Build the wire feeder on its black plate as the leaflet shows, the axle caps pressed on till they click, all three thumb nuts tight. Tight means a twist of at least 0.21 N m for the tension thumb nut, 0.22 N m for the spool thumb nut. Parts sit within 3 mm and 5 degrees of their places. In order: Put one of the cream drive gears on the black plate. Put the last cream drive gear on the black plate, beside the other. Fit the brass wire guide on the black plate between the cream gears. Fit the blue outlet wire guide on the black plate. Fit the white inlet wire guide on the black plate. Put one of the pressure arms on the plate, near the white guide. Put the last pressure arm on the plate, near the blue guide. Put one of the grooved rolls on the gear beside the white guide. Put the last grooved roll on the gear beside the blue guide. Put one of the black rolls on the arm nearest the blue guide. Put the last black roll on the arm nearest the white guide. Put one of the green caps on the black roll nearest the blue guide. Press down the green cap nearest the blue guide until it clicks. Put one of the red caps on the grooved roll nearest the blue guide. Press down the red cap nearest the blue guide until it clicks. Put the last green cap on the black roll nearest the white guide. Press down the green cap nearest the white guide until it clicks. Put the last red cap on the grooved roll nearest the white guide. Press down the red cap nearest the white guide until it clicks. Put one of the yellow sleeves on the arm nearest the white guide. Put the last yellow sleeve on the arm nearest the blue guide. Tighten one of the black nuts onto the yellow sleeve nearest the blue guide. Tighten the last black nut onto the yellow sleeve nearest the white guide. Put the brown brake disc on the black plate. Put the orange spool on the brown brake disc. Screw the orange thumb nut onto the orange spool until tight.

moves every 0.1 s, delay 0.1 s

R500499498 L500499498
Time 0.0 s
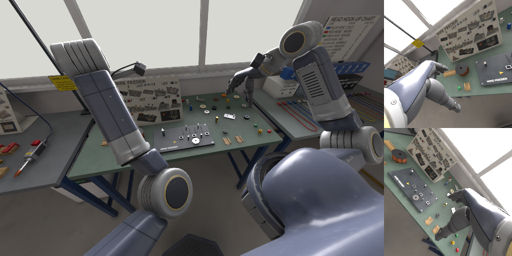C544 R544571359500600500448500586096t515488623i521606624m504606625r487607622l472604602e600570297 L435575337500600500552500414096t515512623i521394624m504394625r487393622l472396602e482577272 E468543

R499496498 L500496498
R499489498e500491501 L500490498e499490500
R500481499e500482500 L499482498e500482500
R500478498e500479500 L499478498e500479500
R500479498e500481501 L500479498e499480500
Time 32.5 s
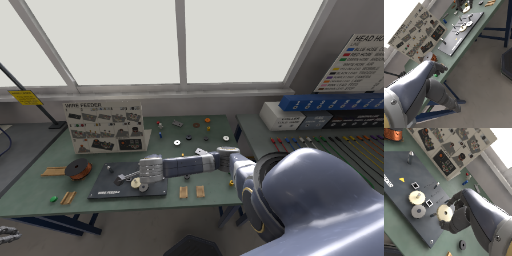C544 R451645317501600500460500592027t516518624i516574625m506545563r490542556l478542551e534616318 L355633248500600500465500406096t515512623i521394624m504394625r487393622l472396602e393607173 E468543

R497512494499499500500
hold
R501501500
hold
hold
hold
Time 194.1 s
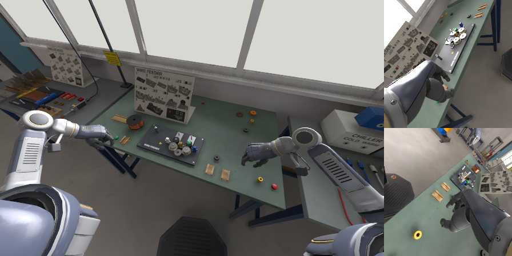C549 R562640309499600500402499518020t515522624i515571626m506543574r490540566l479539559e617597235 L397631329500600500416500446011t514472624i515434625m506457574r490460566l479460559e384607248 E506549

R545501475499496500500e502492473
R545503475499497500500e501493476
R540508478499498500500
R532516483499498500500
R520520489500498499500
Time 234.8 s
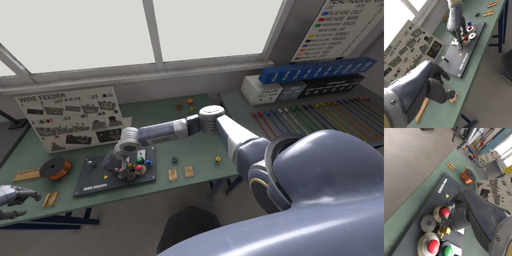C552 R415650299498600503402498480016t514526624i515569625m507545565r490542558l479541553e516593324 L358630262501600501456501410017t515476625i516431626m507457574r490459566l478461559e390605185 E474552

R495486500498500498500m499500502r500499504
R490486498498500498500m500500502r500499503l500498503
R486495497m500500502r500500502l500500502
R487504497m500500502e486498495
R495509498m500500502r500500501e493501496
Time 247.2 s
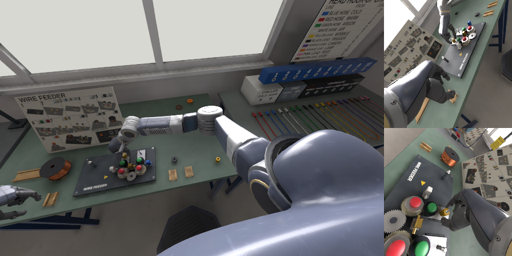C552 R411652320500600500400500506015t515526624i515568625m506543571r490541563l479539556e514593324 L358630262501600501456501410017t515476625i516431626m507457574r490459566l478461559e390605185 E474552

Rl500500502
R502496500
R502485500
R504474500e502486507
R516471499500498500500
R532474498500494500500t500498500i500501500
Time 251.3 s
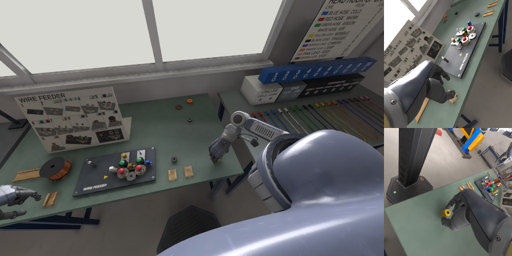C552 R530657315500600500424500434013t515527624i515568625m506543574r490540566l478539559e602594284 L358630262501600501456501410017t515476625i516431626m507457574r490459566l478461559e389605185 E474552

Rt500503500i500496500
Rt500503500i500496500
Rt500503500i501496500
Rt500499500i500499500
Rt500504499i500496499m500500499
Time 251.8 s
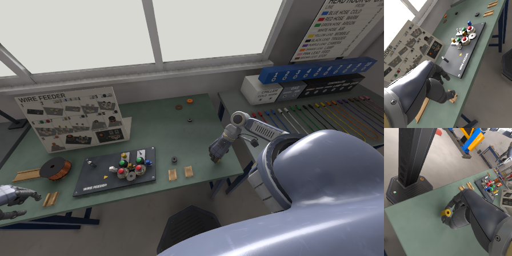C552 R530657315500600500424500435007t515531624i516563626m506543574r490540566l478539559e602594284 L358630262501600501456501410017t515476625i516431626m507457574r490459566l478461559e389605185 E474552

Rt501509497i501491497m500500497r500500497l501501498
Rt501513496i502488496
R500501499m500500497r500500497l501501497
Rt501512497m500500497r500500497
Rm500500497r500500497l500500498
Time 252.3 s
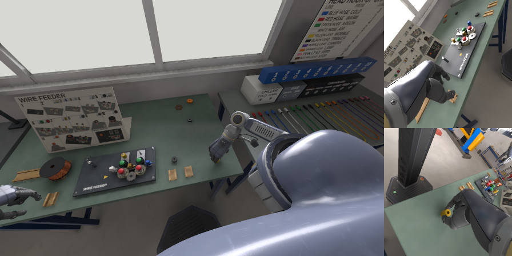C552 R530657315500600500424500435005t515533624i516561625m506543572r490540563l479540557e602594284 L358630262501600501456501410017t515476625i516431626m507457574r490459566l478461559e389605185 E474552

Rm500500497r500500497l500500498
Rm500500497r500500497l500500498
R501492500
R501478500m500500497r500501497l500501498
R495465499500501501500
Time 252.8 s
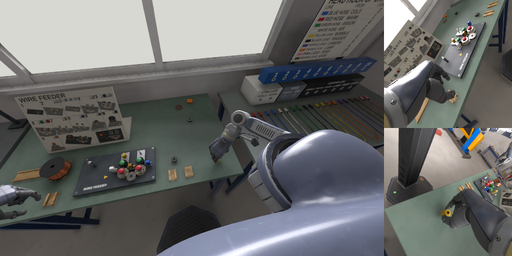C552 R530655315500600500424500435005t515533624i516561625m507544567r490540559l479540554e602594284 L358630262501600501456501410017t515476625i516431626m507457574r490459566l478461559e389605185 E474552

R486457500500504500500m500500497l500501498e503485510
R474463501500508500500e497488518
R459477502500512500500m500501498r499501499e490497524
R450490503500515500500e483504529
R447497503500516500500e479507530
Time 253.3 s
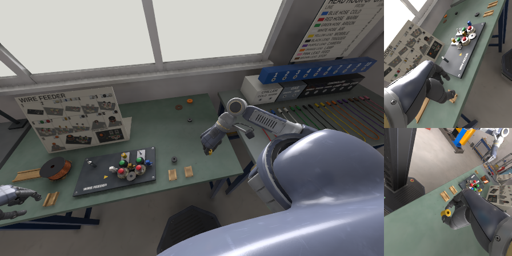C552 R515637316500600500416500446005t515533624i516561625m507544563r490542556l478541551e601588292 L358630262501600501456501410017t515476625i516431626m507457574r490459566l478461559e389605185 E474552

R446499503500516501500e477507530
R446500503500516501500e473506531
R447501503501517501500e469505531
R447501503501517501500e465504530
R446501503501516501500t502512497r500501499e460503530
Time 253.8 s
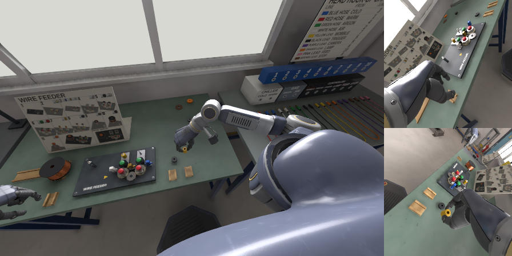C552 R488637318501600500404501472005t515533624i516561625m507545563r490542556l478542551e587591309 L358630262501600501456501410017t515476625i516431626m507457574r490459566l478461559e389605185 E474552

R446501504501516501500e456503528
R447500504501517501500e453503524
R447500504501517501500e450503520
R447501504501517501500e447503516
R447501503501517501500e445503512
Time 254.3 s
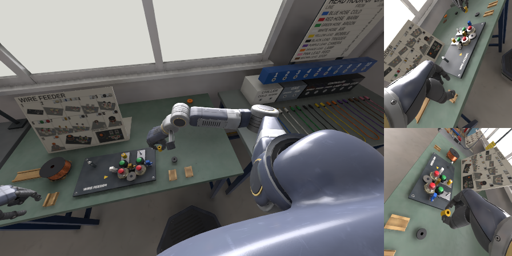C552 R455638321500600500400500506005t515533624i516561625m507545563r490543556l478542551e562592324 L358630262501600501456501410017t515476625i516431626m507457574r490459566l478461559e389605185 E474552

R450502503501515501500e447502507
R455504504501514500500e452502503
R466507503501511500500t503512496e463503499
R481510502501507501500e479505497
R493510502
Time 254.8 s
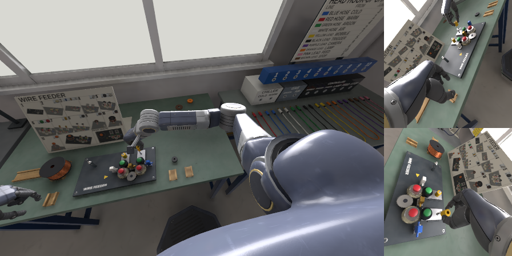C552 R431640323501600500405500530005t516533624i516561625m507545563r490543556l478542551e535593328 L358630262501600501456501410017t515476625i516431626m507457574r490459566l478461559e390605185 E474552

R499505501
hold
R501500499500500500500
hold
hold
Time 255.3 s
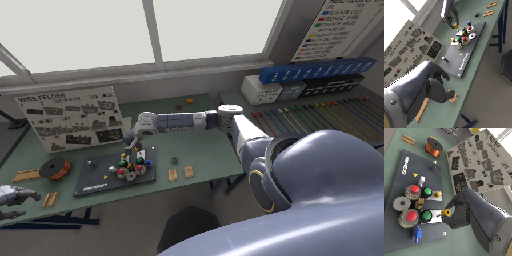C552 R430642323500600500405500532005t516533624i516561625m507545563r490543556l478542551e533594327 L358630262501600501456501410017t515476625i516431626m507457574r490459566l478461559e390605185 E474552

hold
R502502499
R501504499
R501505500
R501505500
R502505500
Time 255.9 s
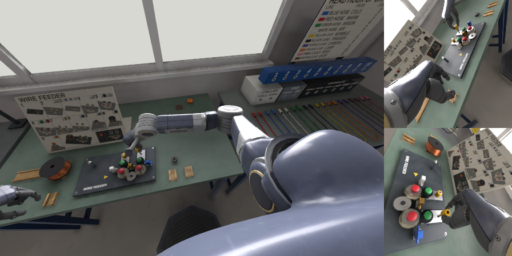C552 R430643323500600500405500532005t516533624i516561625m507545563r490543556l478542551e533595327 L358630262501600501456501410017t515476625i516431626m507457574r490459566l478461559e390605185 E474552

R502505499
R501505500
R501505500
R501505499
R501505499t500512496
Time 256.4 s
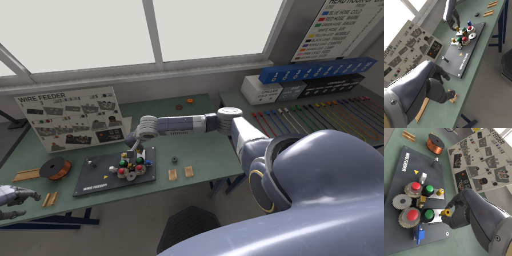C552 R430646323500600500405500532005t517533624i516561625m507545563r490543556l478542551e533596326 L358630262501600501456501410017t515476625i516431626m507457574r490459566l478461559e390605185 E474552

R501505499
R502505499
R502504500
R501504500
R501505500t501506499i501494499
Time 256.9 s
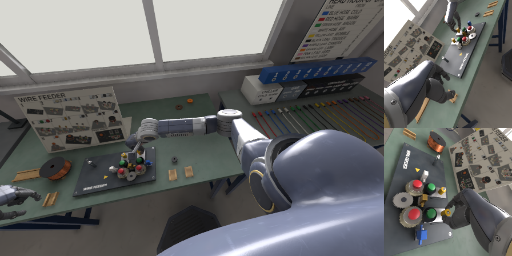C552 R430649323500600500405500531005t515533624i516561625m507545563r490543556l478542551e533598325 L358630262501600501456501410017t515476625i516431626m507457574r490459566l478461559e390605185 E474552

R501505499t501500500i500499500
R501504499t500498500i500501500
Rt500497500i500503500
Rt500497500i500504500
hold
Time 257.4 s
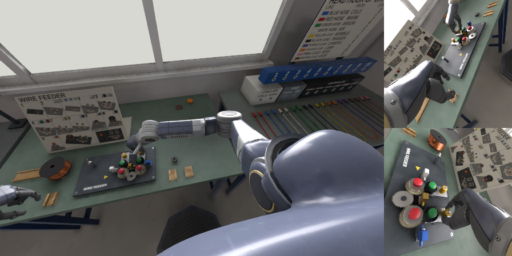C552 R430652323500600500405500532009t515530624i516563625m507545563r490543556l478542551e533599325 L358630262501600501456501410017t515476625i516431626m507457574r490459566l478461559e390605185 E474552

R502499500t500497500m500499505r500498503l500499503
Ri500501500m500499506r500498506
R501494499t500498500m500501507r500499504l501498506e499494503
R501486499i499501500m500500504r500501505
R501480500m500501503r500500505l500500503
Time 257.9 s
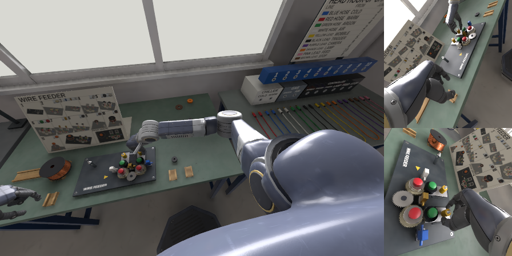C552 R430651323500600500405500532014t515527624i516567625m507544569r490541560l478540555e533598325 L358630262501600501456501410017t515476625i516431626m507457574r490459566l478461559e390605185 E474552

R501477500m500500502l500500502
R502479499m500500502r500499503l500500502
R501484500m499500502
R501491500
R501496499m500500502
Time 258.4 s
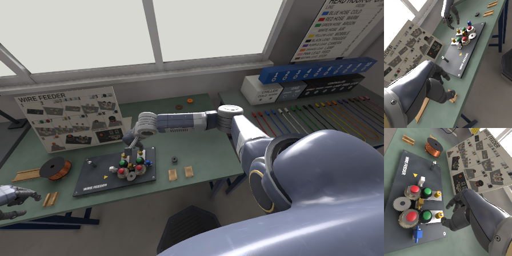C552 R430641323500600500405500532015t515526624i515568625m507544572r490540566l478539559e533594327 L358630262501600501456502410017t515476625i516431626m507457574r490459566l478461559e390605185 E474552

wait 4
R502499500
hold
hold
hold
Rt500498501i500502501m500500501
Rt500491502i500511502m499500509
Rt500478502i504524502m498514535
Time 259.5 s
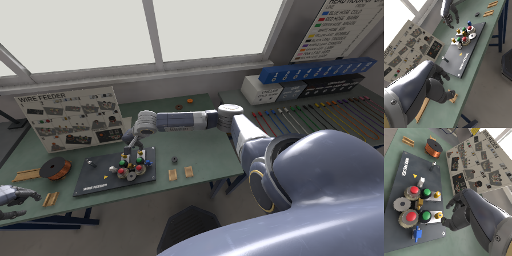C552 R430640323500600500405500532015t515526624i515568626m507544574r490540566l478539559e533594328 L358630262501600501456501410017t515476625i516431626m507457574r490459566l478461559e390605185 E474552

Rt500469499i507531499m498538547
Rt500471497i506525497m499557539
Ri505514497m502543517
Ri503506498m502525502
Rm501512499
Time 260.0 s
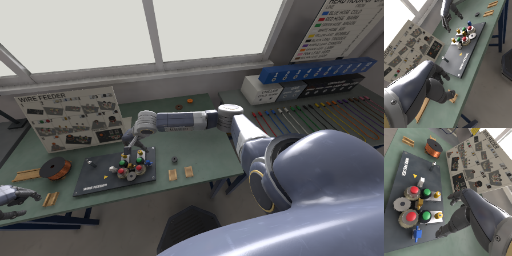C552 R430640323500600500405500532094t515490624i522604625m505594626r490540566l478539559e533594327 L358630262501600501456501410017t515476625i516431626m507457574r490459566l478461559e390605185 E474552

hold
Rm500504500
hold
hold
R506487499500499500500
R513476498500496500500t500508501i500497500m500496499e510488506
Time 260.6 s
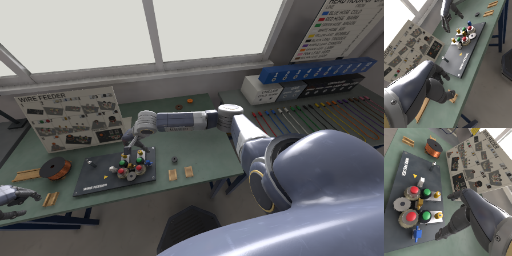C552 R430640323500600500405500532096t515488623i523603625m506606626r490540566l478539559e533594327 L358630262501600501456501410017t515476625i516431626m507457574r490459566l478461559e390605185 E474552

R530485496500491500500t500516501i500489500m500488499e529492504
R547500493500485500500t500515501m500488500e547502498
R554506492499483500500t500512500m500487501e554506492
R555508493499482500500t500513500i500492499m500487500e554506487
R554510492500482500500t500514500i500488500m500488500e552503483
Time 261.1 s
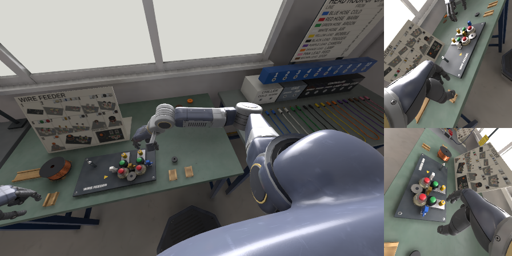C552 R448635321500600501401500512073t515504624i523592625m506593625r490540566l478539559e552592327 L358630262501600501456502410017t515476625i516431626m507457574r490459566l478461559e390605185 E474552

R551512492500483500500t500506500i500488500m500488500e547501481
R543517494499486500500t500503500i500489500m500495500
R532523495499489500500t500502500i500495500m500495500
R519523497500493499500i500496500m500496500
R508518499t500499500i501500500m500499500
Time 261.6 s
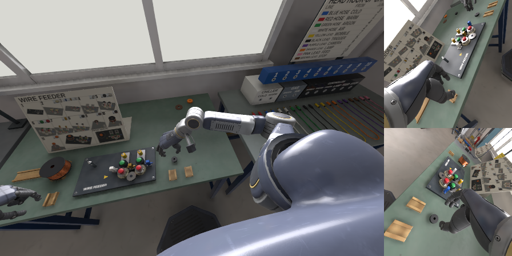C552 R471642317499600500401499485048t515515624i523577625m506578625r490540566l478539559e575595316 L358630262501600501456502410017t515476625i516431626m507457574r490459566l478461559e389605185 E474552

R502510499t500504500i500497500m500498500r500500499
Rt500502500i500499500r500501500
Rt500504500i500498500m500497500r500500499
Rt500500499i500501500m501500500r500500501
R501501500t500499500
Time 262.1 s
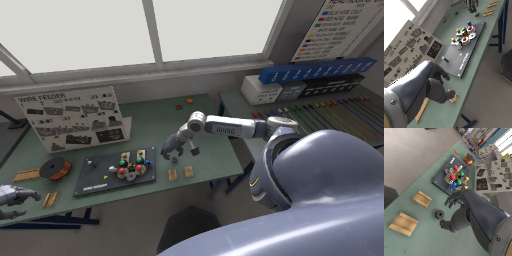C552 R474649317500600500402500481040t515519625i524574625m506574625r490541566l478539559e576597314 L358630262501600501456501410017t515476625i516431626m507457574r490459566l478461559e389605185 E474552

R501510500t500499500m500501500
R500520499499500500500
R500521499
R500517499t500504500i500496500m500496500
R500510499t500512500i500488500m500488500
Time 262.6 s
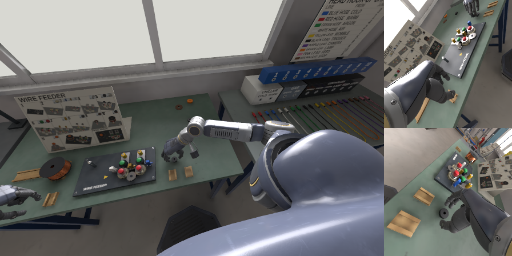C552 R474657317500600499402500481041t515519624i524575625m506575625r490540567l478539560e575600313 L358630262501600501456501410017t515476625i516431626m507457574r490459566l478461559e389605185 E474552

R501504500t500512500i500488500m500488500
R501501499t500505500i500495500m500496500
Rt500504499i499499499m500499499r500500499l501500499
Rt501511497i499496498m500497498r500500497l501500498
Rt502515496i499493498m500494497l501500497
Rr500500497
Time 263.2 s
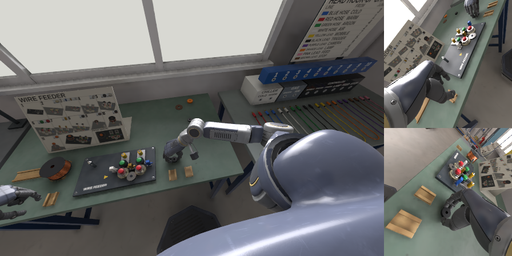C552 R474659317500600500402500481025t515527625i524567625m506566625r490540566l479539559e575602312 L358630262501600501456501410017t515476625i516431626m507457574r490459566l478461559e389605185 E474552

Rt501515496i499491498m500492498r500500497l500500498
Rr500500497l500500498
Rr500500497l500500498
R501493500m499493497r500500497l501501498
R501481500e501489507
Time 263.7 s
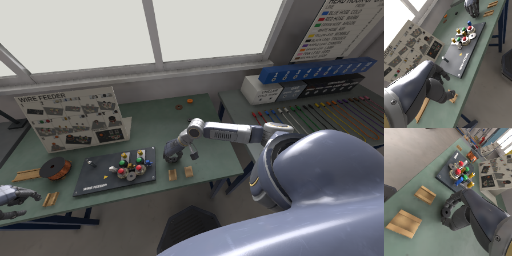C552 R474659317500600499402500481023t515528624i524566625m507565625r490540561l479540555e575602312 L358630262501600501456501410017t515476625i516431626m507457574r490459566l478461559e389605185 E474552

R498469500500501500500r500501497l500501498
R492460501500503500500
R480463502500506500500
R467474504500509500500m500494498r500501499l500501498
R457486506500512500500e460493522
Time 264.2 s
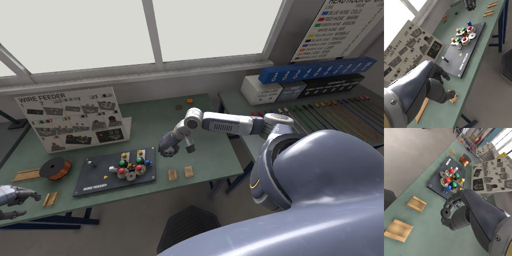C552 R469643318500600500401500486023t515528624i524566625m506565625r490541557l479541552e572595318 L358630262501600501456501410017t515476625i516431626m507457574r490459566l478461559e389605185 E474552

R453495506500514500500e455496518
R453500506501515501500r499501499e454499513
R453501506501515501500
R457502506501513501500
R463504505501511501500
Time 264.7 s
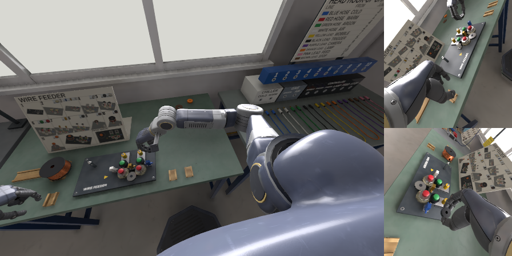C552 R444639321500600499401500512023t515528624i524566625m506565625r490542556l478542551e547593327 L358630262501600501456501410017t515476625i516431626m507457574r490459566l478461559e390605185 E474552

R473507504501509500500
R485509503501505500500
R495508501500502501500
R500504500500501501500
hold
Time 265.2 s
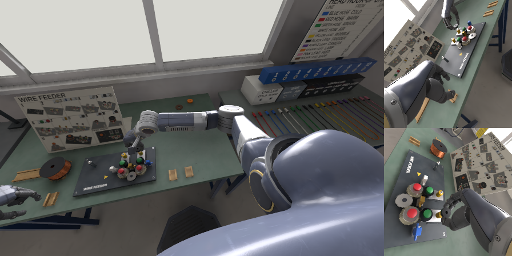C552 R430643323500600500403500525023t515528624i524566625m506565625r490542556l478542551e534595327 L358630262501600501456501410017t515476625i516431626m507457574r490459566l478461559e390605185 E474552

hold
hold
R501500500
hold
R502502500
R502504499
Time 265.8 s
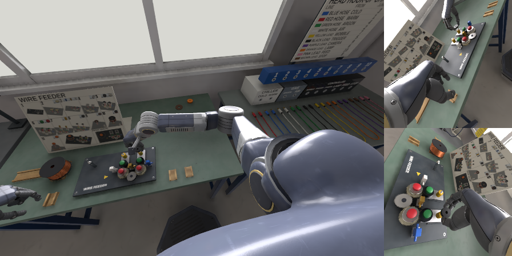C552 R430643323500600500403500525023t515528624i524566625m506565625r490542556l478542551e534595327 L358630262501600501456502410017t515476625i516431626m507457574r490459566l478461559e390605185 E474552

R501504499
R501504500
R501503500
hold
hold
R501501499500520500500e493517490
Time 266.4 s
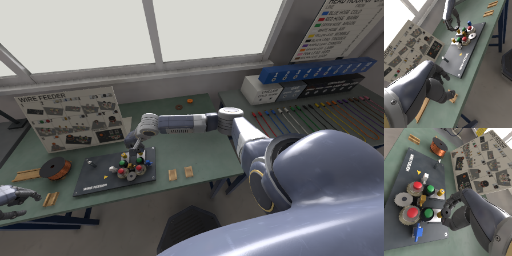C552 R430646323500600500403500525023t515528624i524566625m506565625r490542556l478542551e534596326 L358630262501600501456501410017t515476625i516431626m507457574r490459566l478461559e389605185 E474552

R501501499500540500500
R501500500500549500500
R501501500501550500500t503513496i499493498m500495498r500501500
R500500501501535500500t501506499i500497499m500498499e471503490
R499500503t500499500i500501500m500501500r500499500
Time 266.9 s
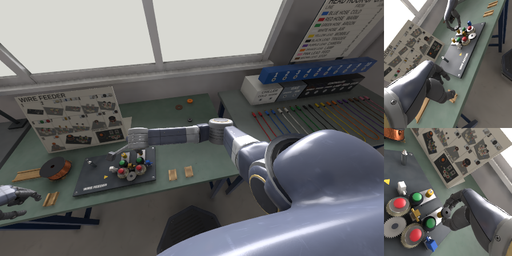C552 R430646324500600500440500580023t514527624i524565625m506565625r490542556l478542551e523605320 L358630262501600501456501410017t515476625i516431626m507457574r490459566l478461559e389605185 E474552

R493500505500503500500t500499500i500503500m500502500r500499500
R485500506t501499499i500505500m500504500
R481500511t502501499i500505500m500505500
R483500518501500500500t504500499i500509500m500510500r500500503l500499503
R492500525r500499504
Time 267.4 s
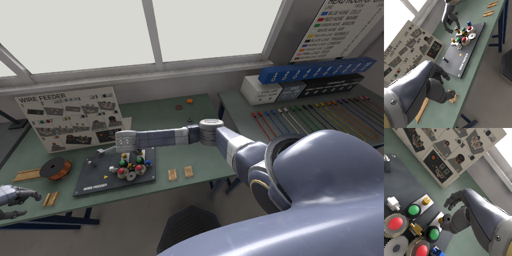C552 R424646326500600499451501587041t513513625i524569625m506569625r490542556l478542551e515603319 L358630262501600501456501410017t515476625i516431626m507457574r490459566l478461559e389606186 E474552

R504500527t499505499r500497505l501498506
R517499517t496504499r500499506l500499503e514500506
R524499503t493502500e519503505
R522500490r500501503l500500502
R514501482t496495501r500500502
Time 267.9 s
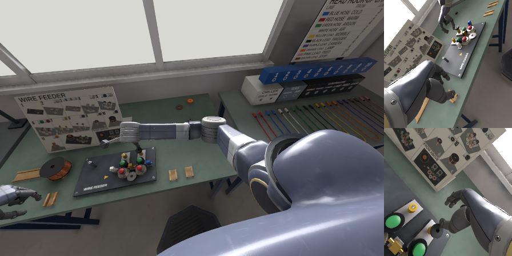C552 R427646334500600500451500587039t517523623i524576625m506577625r490540564l478540556e519602320 L358630262501600501456501410017t515476625i516431626m507457574r490459566l478461559e390605185 E474552

R503501480t498493501
R495501481t500493501l501500502
R488500486t504493501
R483499494t508496501
R482499504t510501501l500499501
